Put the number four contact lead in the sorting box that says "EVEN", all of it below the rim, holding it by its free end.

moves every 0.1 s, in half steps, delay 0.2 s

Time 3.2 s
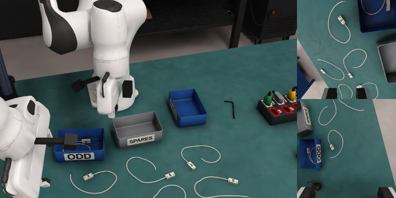C540 R451655379532590531504531405080e316598357 L481664432502597477511522597024e433568541

L417552534516476509500e476546535
L420554539517476507500e502520531
L428556543518478503500e511504521
L435558545519480500500e509496509
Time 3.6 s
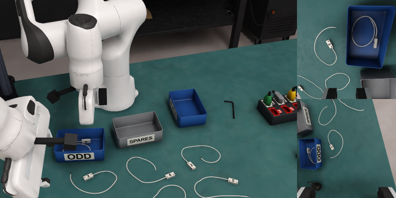C540 R451655379532590530504531405080e316598357 L461677439498599487487512598024e421582547

L448558539516484499500e501492491
L466558526512490498500e490488472
L482552515e484488459
L493544504e482492460
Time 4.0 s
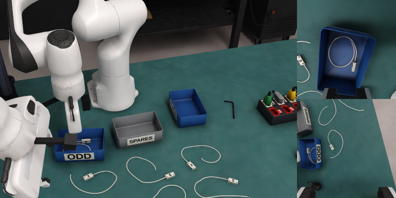C540 R451655379532590530504531405080e316598357 L449689447500600499474501596024e422582549

L498528501500500500500
hold
L500500500
L500500500
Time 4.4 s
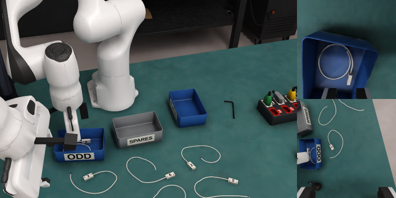C540 R451655379532590530504531405080e316598357 L447698449501600501472499596024e419581541

hold
L499510498500502500484
L501528497498504501500
L501540496498504501477
L501544496
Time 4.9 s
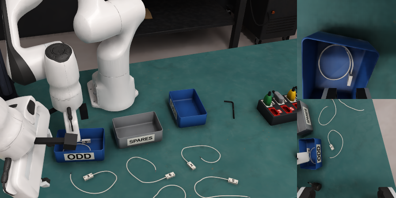C540 R451655379532590530504531405080e316598357 L447699449501600501472499596023e418581540

L501542497
L502534499
L500526500
L500522500
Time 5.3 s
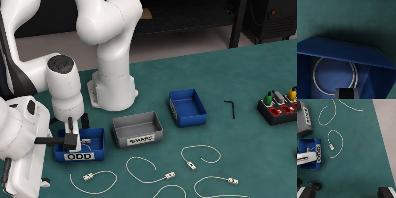C540 R451655379532590530503531405080e316598357 L447709448500600500474500597000e411584531

L500518500
L500512500
L500506500
L500502500
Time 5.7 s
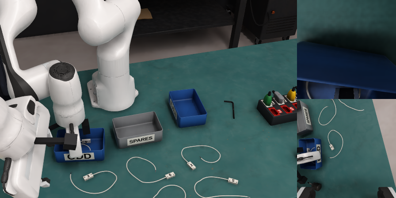C540 R451655379532590530504531405080e316598357 L447714448500600500474500597000e407589528

L502502499
L503502497498496501500
L506502492498492501500
L509502491500490500500
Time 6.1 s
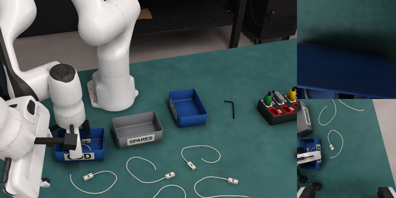C540 R451655379532590530504531405080e316598357 L447715448500600500474500597000e407589528

L511502488500488500500
L511502488500486500500e496498476
L513502487500486500500e500490468
L513502487500486500500e501488466
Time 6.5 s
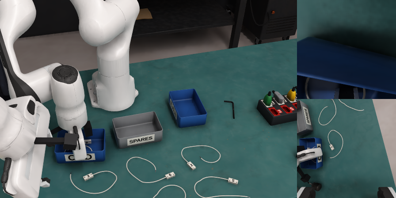C540 R451655379532590530504531405080e316598357 L449715446500600500466500594000e406590525

L511502488500486500500e501492472
L511502488499486498500e497500480
L511502488499486498500
L511502488500488500500
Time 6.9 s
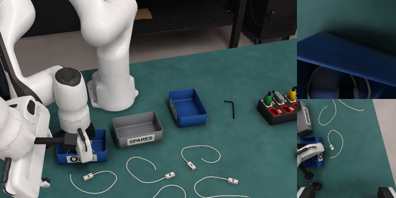C540 R451655379532590530504531405080e316598357 L451715443500600500456499590000e406587518

L509502491500488500500
L508502491500490500500
L506500494498494501500
L503494497
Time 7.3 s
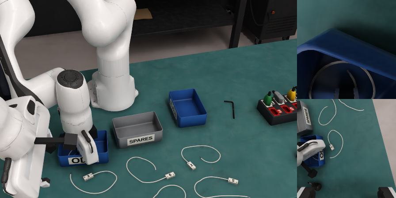C540 R451655379532590530504531405080e316598357 L453715441500600501448499586000e406588515

L499490503499500498510
L492486507500500500509
L488486508500500500514
L487490506
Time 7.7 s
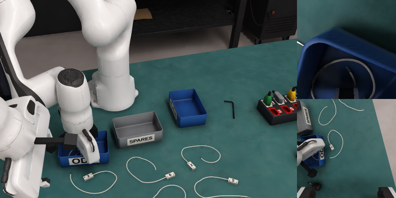C540 R451655379532590530504531405080e316598357 L454713440500600500446500584000e406587515

L491494505
hold
hold
hold
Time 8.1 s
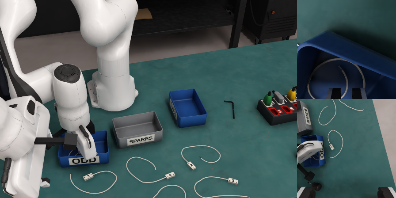C540 R451655379532590530504531405080e316598357 L451711442500600500446500584014e409584519

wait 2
L499502498500492500500
L497506497500484500500
L497508497500482500500
L499510496500482500500
L499514496500488500500
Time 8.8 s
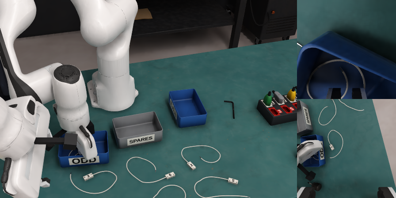C540 R451655379532590530504531405080e316598357 L451712442500600500441500581014e408585518

L497516499
L500510500
L501502502500500500500
L500502500
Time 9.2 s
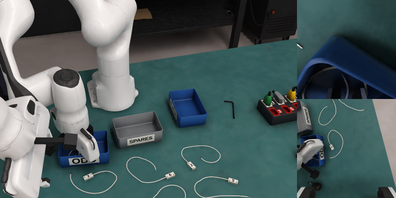C540 R451655379532590530504531405080e316598357 L450715441500600500434500575014e406587516

hold
L500500500500500500496
hold
L500500500500500500497
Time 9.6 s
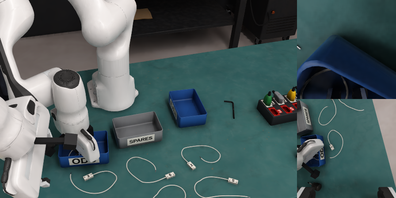C540 R451655379532590530504531405080e316598357 L451715441500600500434500575014e406587516

hold
L500500500500500500497
hold
L500496500
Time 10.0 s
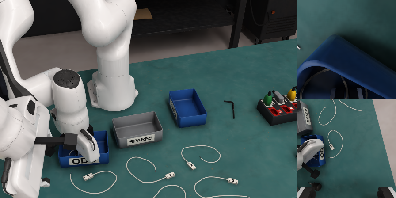C540 R451655379532590530504531405080e316598357 L451715441500600500434500575006e406587516

L500478500
L499458498
L499442498
L500436500
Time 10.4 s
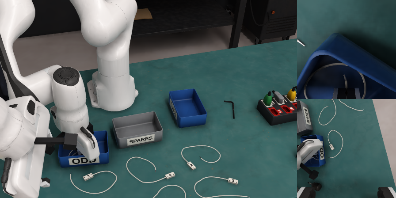C540 R451655379532590530504531405080e316598357 L451712441500600500434500575001e408585517

L501444502502500499500
L501460502
L500480500502500499500
hold
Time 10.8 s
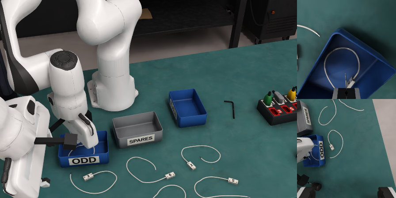C540 R451655379532590530504531405080e316598357 L451699441500600501434499575001e417576525

hold
hold
L501478502504496499500e504504524
L503454503506492498500e509506546
L504430505509490497500e513512563
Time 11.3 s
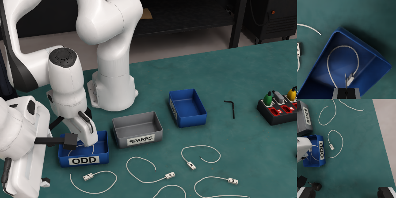C540 R451655379532590530504531405080e316598357 L451698441500600501434499575001e418575527

L504414507512486498500e510522568
L505402509511484496500e504532568
L507396508509482495500e501536559
L508392510507478496500e497538547
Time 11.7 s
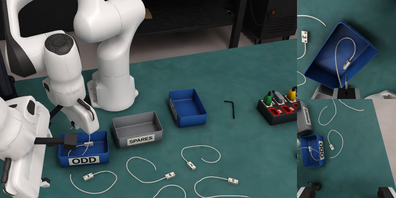C540 R451655379532590530504531405080e316598357 L451683442501600507428496569001e421578540

L510392511505474496500e493538536
L510394511501470497500e491538528
L510394511496468499500e489538523
L510396511491470499500e488536521
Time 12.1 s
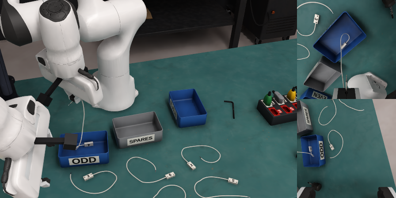C540 R451655379532590530504531405080e316598357 L453660444502599511417495556001e421587552

L512396511489472499500e488532515
L514396510489474499500e487524504
L518400509489478499500e488516496
L530424509485478499500e487520498
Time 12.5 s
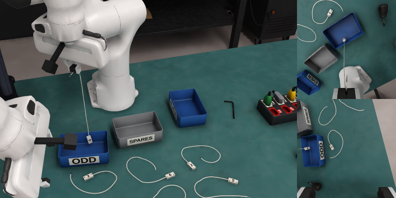C540 R451655379532590530504531405080e316598357 L456637447500600504407498536001e418595558

L546452510479476501500e484528501
L554478511480476503500e484532501
L559494512484480501500e482530497
L566500514489482499500e484518489
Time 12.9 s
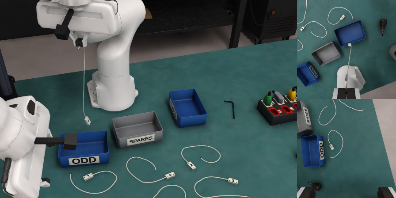C540 R451655379532590530504531405080e316598357 L462621449500600491402501519001e415601558

L573502516493482498500e483504480
L584504518496480499500e484490470
L596506523498478501500e484474457
L603508525500478500500e488458445
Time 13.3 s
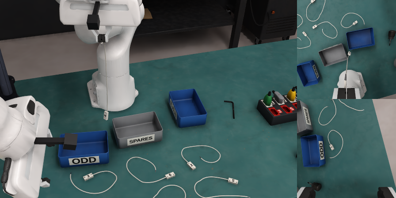C540 R451655379532590530504531405080e316598357 L477620452501598481400502504001e412604555

L606510526503478501500e494446439
L605510530508478504500e504432431
L602510535510478505500e518424427
L601512538511478507500e532418426
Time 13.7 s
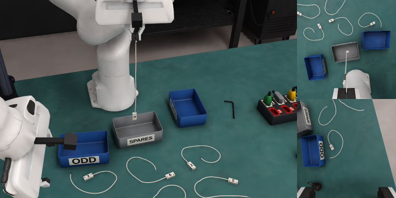C540 R451655379532590530503531405080e316598357 L498621457502598481401500487001e409596544

L599512539514480510500e547414425
L594512542515482512500e561416429
L588510542513484513500e570424439
L578508539513486513500e571436449
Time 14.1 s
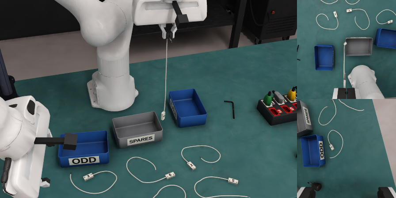C540 R451655379532590530503531405080e316598357 L518623464499599487404495473001e416577528

L568506534513488513500e570446458
L556504530510490511500
L547502527508490510500
L539500523505492509500
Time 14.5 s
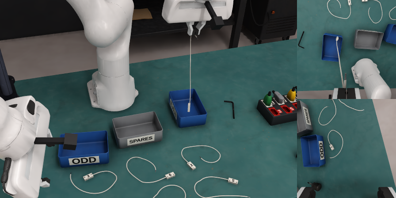C540 R451655379532590530503531405080e316598357 L538625474488599497409488461001e432563517

L532500519504496507500
L522500514504498505500
L512500511503498503500
L506500506
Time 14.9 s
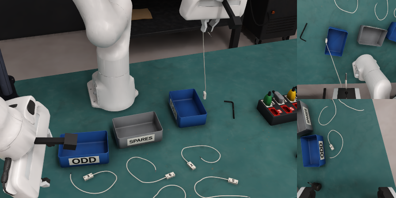C540 R451655379532590530503531405080e316598357 L546625478482598500412483455001e443557513

hold
hold
hold
hold
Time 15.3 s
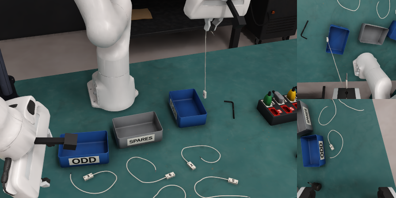C540 R451655379532590530504531405080e316598357 L548625480479598501413482454001e445556513

hold
hold
hold
hold
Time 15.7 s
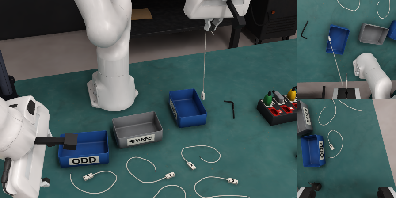C540 R451655379532590530504531405080e316598357 L548625480480598501413482454001e445556513

hold
hold
hold
hold
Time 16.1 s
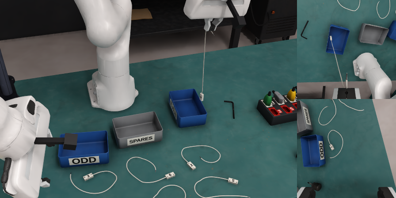C540 R451655379532590530504531405080e316598357 L548625480480598501413482454001e445556513

hold
hold
hold
hold
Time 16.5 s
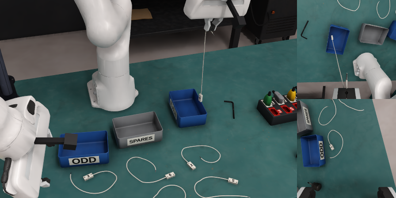C540 R451655379532590530504531405080e316598357 L548625480480598501413482454001e445556513

hold
hold
hold
hold
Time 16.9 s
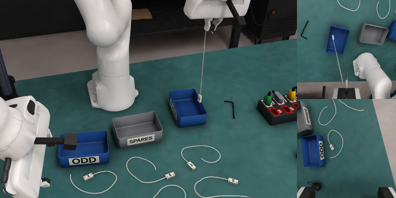C540 R451655379532590530504531405080e316598357 L548625480480598501413482454001e445556513

hold
hold
hold
hold
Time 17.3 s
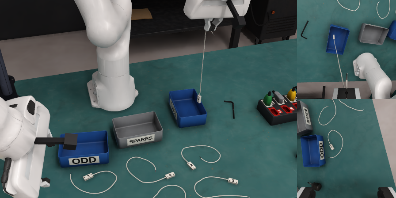C540 R451655379532590530504531405080e316598357 L548625480480598501413482454001e445556513

hold
hold
hold
hold
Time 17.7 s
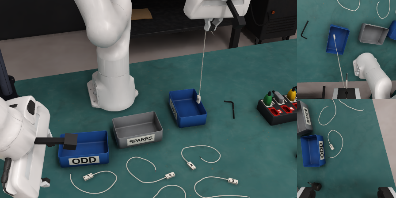C540 R451655379532590530504531405080e316598357 L548625480480598501413482454001e445556513

hold
hold
L500524500
L499548498
